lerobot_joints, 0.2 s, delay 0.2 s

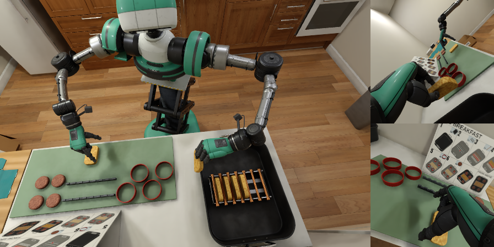R joints 72 56 -64 105 74 -57 31, 549 -134 96, -8 28 -96, 94 34 2, 66, tips 15 -9 124, 15 102 125, 6 44 74, -10 40 66, -22 39 60. L joints 20 94 -13 98 153 -57 -86, 481 340 189, 34 -34 -88, -28 86 -43, 7, tips 15 -30 124, 16 -59 125, 7 -45 63, -10 -42 57, -22 -41 51. Torso joints 244. Base. Camera 721 369 846, -48 -17 -86, -30 95 -2
{"right_j1.pos": 72.5, "right_j2.pos": 55.7, "right_j3.pos": -64.2, "right_j4.pos": 104.9, "right_j5.pos": 74.0, "right_j6.pos": -57.0, "right_j7.pos": 31.5, "right_grip.pos": 69, "right_thumb_x.pos": 15.0, "right_thumb_y.pos": -8.6, "right_thumb_z.pos": 123.8, "right_index_x.pos": 15.3, "right_index_y.pos": 102.0, "right_index_z.pos": 124.8, "right_middle_x.pos": 6.1, "right_middle_y.pos": 43.5, "right_middle_z.pos": 74.1, "right_ring_x.pos": -9.5, "right_ring_y.pos": 40.2, "right_ring_z.pos": 66.0, "right_little_x.pos": -21.6, "right_little_y.pos": 39.1, "right_little_z.pos": 59.8, "left_j1.pos": 20.1, "left_j2.pos": 94.2, "left_j3.pos": -13.5, "left_j4.pos": 98.3, "left_j5.pos": 153.3, "left_j6.pos": -57.2, "left_j7.pos": -85.9, "left_grip.pos": 7, "left_thumb_x.pos": 15.2, "left_thumb_y.pos": -30.1, "left_thumb_z.pos": 124.3, "left_index_x.pos": 16.0, "left_index_y.pos": -58.7, "left_index_z.pos": 125.3, "left_middle_x.pos": 6.8, "left_middle_y.pos": -45.1, "left_middle_z.pos": 63.3, "left_ring_x.pos": -10.0, "left_ring_y.pos": -41.7, "left_ring_z.pos": 56.8, "left_little_x.pos": -21.7, "left_little_y.pos": -41.1, "left_little_z.pos": 51.5, "t1.pos": 243.6, "forward.pos": 0.0, "left.pos": 0.0, "turn_left.pos": 0.0}

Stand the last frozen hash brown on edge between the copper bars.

{"right_j1.pos": 73.1, "right_j2.pos": 55.9, "right_j3.pos": -67.7, "right_j4.pos": 102.9, "right_j5.pos": 64.3, "right_j6.pos": -59.6, "right_j7.pos": 24.8, "right_grip.pos": 69, "right_thumb_x.pos": 15.0, "right_thumb_y.pos": -8.8, "right_thumb_z.pos": 123.8, "right_index_x.pos": 15.2, "right_index_y.pos": 101.9, "right_index_z.pos": 125.4, "right_middle_x.pos": 6.1, "right_middle_y.pos": 43.4, "right_middle_z.pos": 73.6, "right_ring_x.pos": -9.5, "right_ring_y.pos": 40.3, "right_ring_z.pos": 65.5, "right_little_x.pos": -21.2, "right_little_y.pos": 39.0, "right_little_z.pos": 59.2, "left_j1.pos": 27.5, "left_j2.pos": 84.2, "left_j3.pos": -8.7, "left_j4.pos": 80.6, "left_j5.pos": 135.3, "left_j6.pos": -76.3, "left_j7.pos": -82.3, "left_grip.pos": 0, "left_thumb_x.pos": 15.7, "left_thumb_y.pos": -37.5, "left_thumb_z.pos": 122.6, "left_index_x.pos": 17.4, "left_index_y.pos": -50.2, "left_index_z.pos": 123.3, "left_middle_x.pos": 6.8, "left_middle_y.pos": -45.1, "left_middle_z.pos": 63.2, "left_ring_x.pos": -10.4, "left_ring_y.pos": -41.2, "left_ring_z.pos": 57.3, "left_little_x.pos": -21.1, "left_little_y.pos": -40.2, "left_little_z.pos": 52.0, "t1.pos": 243.5, "forward.pos": 0.0, "left.pos": 0.0, "turn_left.pos": 0.0}
